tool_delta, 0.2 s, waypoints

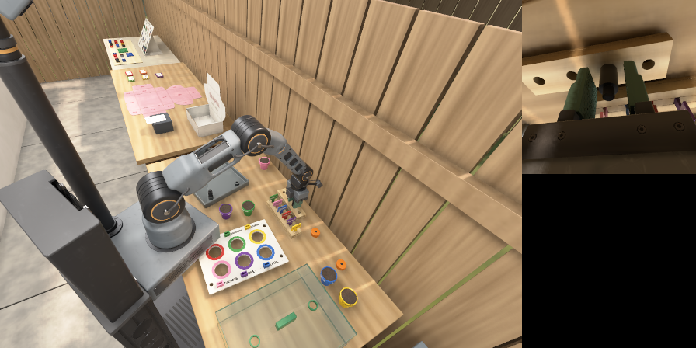R 204 847 753, 0 100 0, 44 0 -90, 34. Base. Camera 1691, 4 67 74, 100 -6 0

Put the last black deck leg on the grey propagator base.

R500500500500500500480 B500500500
